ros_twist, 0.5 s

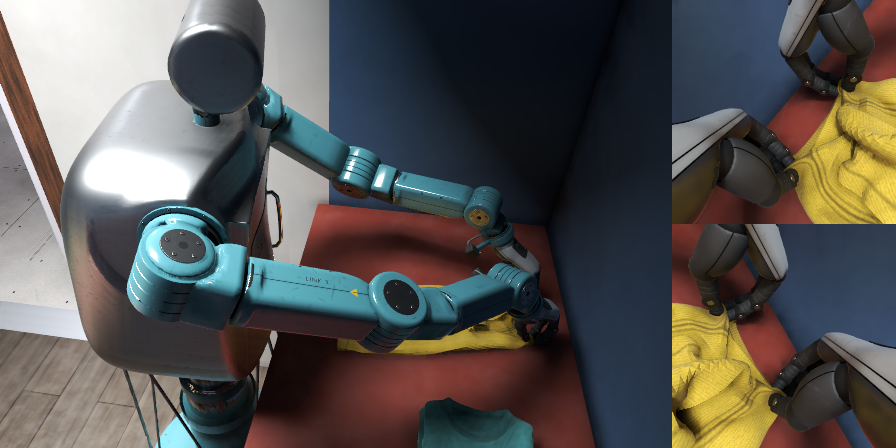R 660 -1 15, -2 0 -100, 94 35 -2, 0, tips 17 43 120, 21 58 124, 4 59 124. L 655 125 16, -3 1 -100, -95 31 3, 0, tips 17 -44 120, 21 -58 124, 4 -59 124. Base. Camera 277 -722 886, -1 78 -63, 100 2 1

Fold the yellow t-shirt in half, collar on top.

right_twist: {linear: {x: -0.007, y: -0.003, z: -0.001}, angular: {x: 0.00, y: 0.00, z: 0.00}}
right_gripper: {position: 0.000}
right_thumb: {thumb_x: 0.004, thumb_y: 0.030, thumb_z: -0.018}
right_index: {index_x: -0.002, index_y: -0.024, index_z: -0.010}
right_middle: {middle_x: -0.001, middle_y: -0.014, middle_z: -0.007}
left_twist: {linear: {x: -0.007, y: 0.002, z: 0.001}, angular: {x: 0.00, y: 0.00, z: 0.00}}
left_gripper: {position: 0.000}
left_thumb: {thumb_x: 0.003, thumb_y: -0.029, thumb_z: -0.014}
left_index: {index_x: -0.001, index_y: 0.021, index_z: -0.011}
left_middle: {middle_x: 0.000, middle_y: 0.014, middle_z: -0.005}
cmd_vel: {linear: {x: 0.000, y: 0.000}, angular: {z: 0.000}}
